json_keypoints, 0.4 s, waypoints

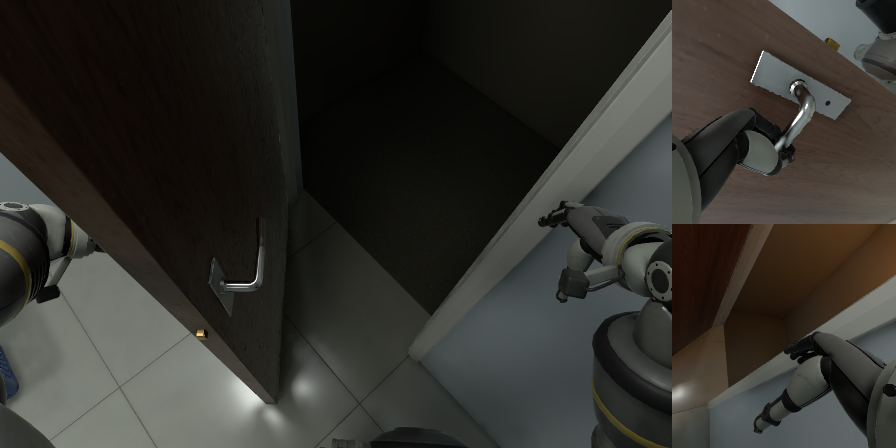R 430 -40 1152, 0 0 -100, 100 0 0, 81, tips 13 -10 103, 18 89 104, 3 90 105, -11 90 102, -24 88 86. L 472 502 1008, 37 -16 -92, -8 97 -21, 0, tips 13 -37 102, 18 -44 105, 5 -43 103, -10 -55 103, -24 -51 92. Camera 196 232 1625, 48 0 -88, 6 -100 3
{"right": {"points": [430.1, -39.6, 1271.8, 379.7, -39.7, 1151.8, 480.3, -39.7, 1151.7], "thumb": [12.5, -10.3, 103.3], "index": [17.8, 89.0, 104.3], "middle": [3.3, 89.6, 105.3], "ring": [-10.6, 89.9, 102.2], "little": [-23.7, 87.8, 85.8]}, "left": {"points": [428.2, 521.9, 1117.9, 471.4, 512.0, 1005.9, 473.0, 492.5, 1010.0], "thumb": [12.9, -36.9, 102.4], "index": [17.9, -43.8, 104.8], "middle": [5.3, -42.7, 103.4], "ring": [-10.1, -55.4, 103.3], "little": [-23.9, -51.3, 91.6]}}

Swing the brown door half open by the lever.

{"right": {"points": [429.7, -40.1, 1271.9, 379.4, -40.1, 1151.9, 480.0, -40.2, 1151.9]}, "left": {"points": [426.0, 522.5, 1123.8, 469.4, 512.8, 1012.0, 471.3, 493.3, 1016.2], "thumb": [12.7, -34.2, 101.6], "index": [17.8, -47.4, 103.8], "middle": [6.9, -46.0, 102.9], "ring": [-10.1, -59.2, 102.8], "little": [-23.9, -56.4, 91.6]}}
